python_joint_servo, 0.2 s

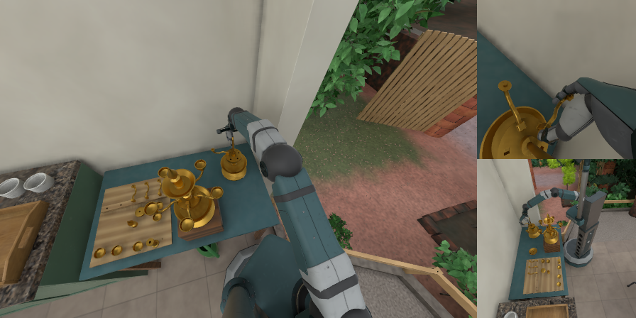R joints -59 62 54 40 4, 409 623 210, -16 -18 -97, 54 81 -24, 70, tips 16 5 125, 21 78 126, 4 102 124. Torso joints 715. Base. Head 40 56. Camera -6 219 895, 43 36 -83, 64 -77 0
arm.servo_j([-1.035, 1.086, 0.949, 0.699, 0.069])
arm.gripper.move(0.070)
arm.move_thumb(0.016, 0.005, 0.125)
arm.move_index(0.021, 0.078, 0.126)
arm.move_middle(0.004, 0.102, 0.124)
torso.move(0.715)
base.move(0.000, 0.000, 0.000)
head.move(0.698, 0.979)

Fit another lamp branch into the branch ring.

arm.servo_j([-1.036, 1.084, 0.951, 0.699, 0.070])
arm.gripper.move(0.055)
arm.move_thumb(0.013, 0.022, 0.124)
arm.move_middle(0.004, 0.090, 0.126)
